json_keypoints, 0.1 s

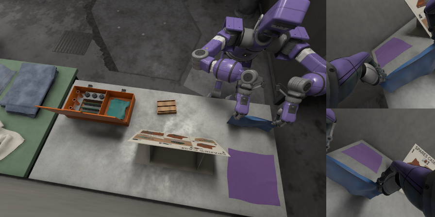R 625 -105 115, 10 0 -100, 100 0 10, 0, tips 14 40 124, 24 49 125, 5 49 124, -10 43 56. L 624 95 114, 9 0 -100, -100 0 -9, 0, tips 16 -40 125, 26 -50 126, 6 -51 125, -10 -43 56. Base. Camera 1092 -425 955, -45 -9 -89, -20 98 1
{"right": {"points": [613.3, -105.0, 234.1, 614.8, -105.2, 113.7, 634.7, -105.3, 115.6], "thumb": [14.2, 39.5, 123.8], "index": [24.3, 49.1, 125.3], "middle": [5.0, 49.5, 124.2], "ring": [-9.9, 42.9, 55.6]}, "left": {"points": [612.9, 94.3, 233.7, 614.0, 94.8, 113.3, 634.0, 94.8, 115.1], "thumb": [15.8, -40.2, 124.8], "index": [25.7, -50.3, 125.8], "middle": [6.2, -50.5, 125.4], "ring": [-9.9, -42.7, 55.7]}, "base": [0.0, 0.0, 0.000]}

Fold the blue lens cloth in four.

{"right": {"points": [594.3, -106.4, 219.7, 599.3, -106.3, 99.4, 619.6, -106.4, 102.0], "thumb": [19.0, 72.0, 107.3], "index": [18.3, 31.5, 117.1], "middle": [5.0, 35.8, 115.7], "ring": [-9.8, 42.9, 55.5]}, "left": {"points": [594.9, 94.6, 220.3, 599.8, 95.4, 100.0, 619.7, 95.4, 102.5], "thumb": [19.8, -75.3, 106.6], "index": [18.0, -32.0, 116.9], "middle": [4.2, -34.6, 115.9], "ring": [-9.9, -42.2, 55.8]}, "base": [0.0, -0.1, 0.000]}
